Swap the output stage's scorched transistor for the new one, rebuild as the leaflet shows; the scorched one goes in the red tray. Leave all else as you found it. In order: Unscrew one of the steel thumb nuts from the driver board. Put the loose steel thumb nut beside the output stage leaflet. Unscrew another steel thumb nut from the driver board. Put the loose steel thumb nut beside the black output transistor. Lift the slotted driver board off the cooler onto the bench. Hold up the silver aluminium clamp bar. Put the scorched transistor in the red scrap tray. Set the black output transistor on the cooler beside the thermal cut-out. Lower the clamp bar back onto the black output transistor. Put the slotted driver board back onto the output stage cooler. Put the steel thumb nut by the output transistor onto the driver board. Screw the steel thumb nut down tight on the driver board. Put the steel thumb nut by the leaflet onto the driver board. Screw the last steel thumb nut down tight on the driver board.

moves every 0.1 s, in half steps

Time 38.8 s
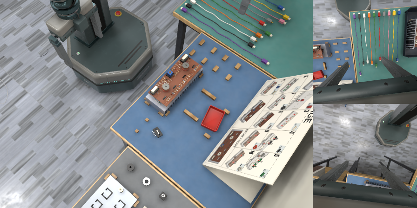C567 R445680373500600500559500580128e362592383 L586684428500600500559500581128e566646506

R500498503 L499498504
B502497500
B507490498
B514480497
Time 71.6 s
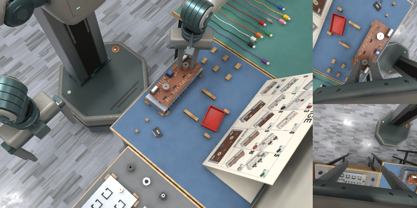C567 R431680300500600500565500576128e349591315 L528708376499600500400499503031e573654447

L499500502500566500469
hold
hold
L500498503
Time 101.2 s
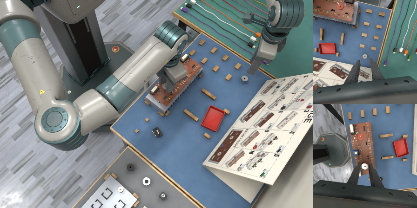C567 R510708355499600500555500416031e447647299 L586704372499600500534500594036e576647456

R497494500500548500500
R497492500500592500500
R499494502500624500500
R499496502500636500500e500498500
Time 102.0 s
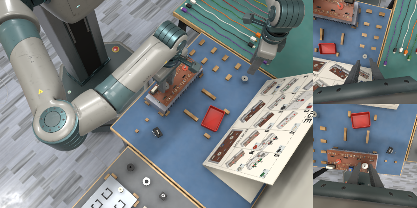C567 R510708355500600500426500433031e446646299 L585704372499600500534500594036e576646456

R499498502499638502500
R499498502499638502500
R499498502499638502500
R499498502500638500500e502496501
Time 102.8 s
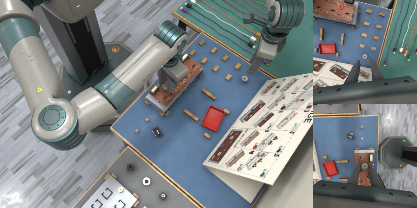C567 R510708355499600500445500583031e446644299 L585704372499600500534500594036e576646456

R497498500500638500500
R499496502500638500500
R499498502500638500500
R499498502500638500500e502494501
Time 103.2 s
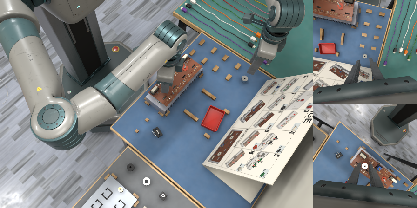C567 R510707355500600500527500596031e446643299 L586704372499600500534500594036e576647456

R499500502500638500500
R497498500500638500500
R497500500500638500500
R497500500500638500500e502496501
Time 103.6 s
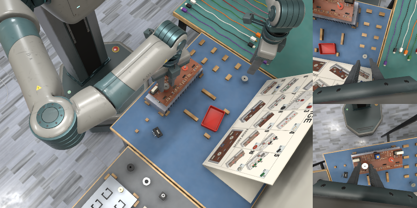C567 R510708355500600500590500543031e446642299 L586704372499600500534500594036e576647456

R499502502500636500500
R499502502500628500500
R499500502500590500500
R497500500500548500469
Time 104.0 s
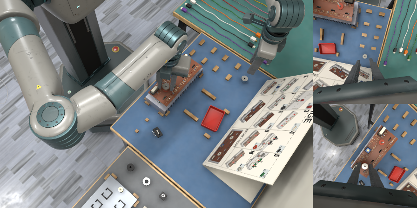C567 R510708355500600500597500475031e446641299 L586704372499600500534500594036e576647456

hold
hold
hold
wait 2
R499498502500452500500e498496499
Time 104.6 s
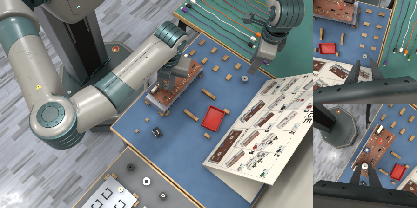C567 R510708355500600500596500473024e446641299 L586704372499600500534500594036e576647456

R499498502500404500500
R499498502500372500500
R499498502500364500500
R497498500500362500500
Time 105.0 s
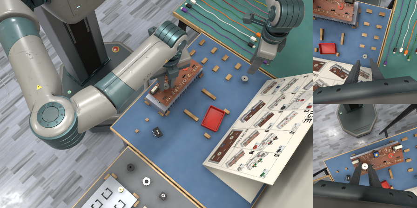C567 R510708355500600500588500547024e446641299 L586704372499600500534500594036e576647456

R497498500500362500500
R497498500500362500500e500504500
R497498500502362501500
R499498502502362501500
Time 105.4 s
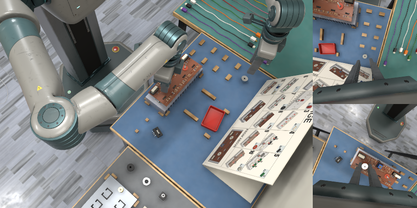C567 R510708355499600500522500598024e446642299 L586704372499600500534500594036e576647456

R499498502502362501500
R499498502501362498500
R499498502501362498500e498506499
R499498502503362500500
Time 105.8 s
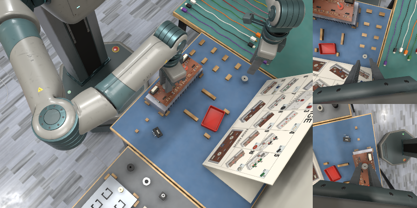C567 R510708355500600500441500580024e446644299 L585704372499600500534500594036e576647456

R499498502502360501500
R497498500502360501500
R497498500500362500500e500506500
R497498500500362500500
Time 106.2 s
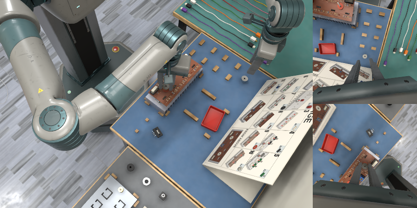C567 R510708355500600500400500507024e446645299 L586704372499600500534500594036e576647456

R497498500500362500500
R499498502500362500500
R499498502500362500500e503506500
R499498502500362500500
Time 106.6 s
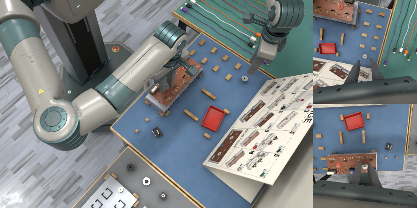C567 R510708355500600500422500437024e446646299 L586704372499600500534500594036e576646456

R499498502500362500500
R499498502500362500500
R499498502500362500500
R497498500502362501500e503502500
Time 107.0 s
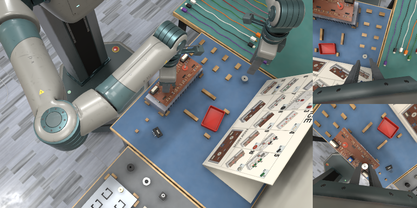C567 R510708355500600500507500400024e446646299 L585704372499600500534500594036e576646456

R497498500502372501500
R497498500500410500500
R497498500500454500515
R499498502500484500507
